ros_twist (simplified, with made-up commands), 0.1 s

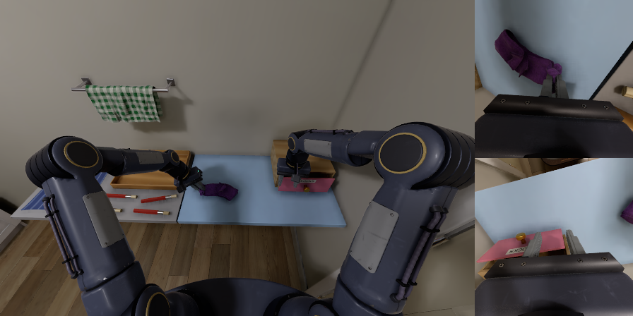R 500 -188 891, 2 0 -100, 12 99 0, 50. L 527 178 799, 8 -43 -90, -17 88 -44, 6. Base. Camera 54 3 1483, 70 2 -71, 3 -100 0

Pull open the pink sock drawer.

right_twist: {linear: {x: 0.013, y: -0.195, z: -0.026}, angular: {x: -0.07, y: -0.07, z: 0.34}}
right_gripper: {position: 0.050}
left_twist: {linear: {x: 0.000, y: 0.000, z: 0.000}, angular: {x: 0.00, y: 0.00, z: 0.00}}
left_gripper: {position: 0.000}
cmd_vel: {linear: {x: 0.000, y: 0.000}, angular: {z: 0.00}}
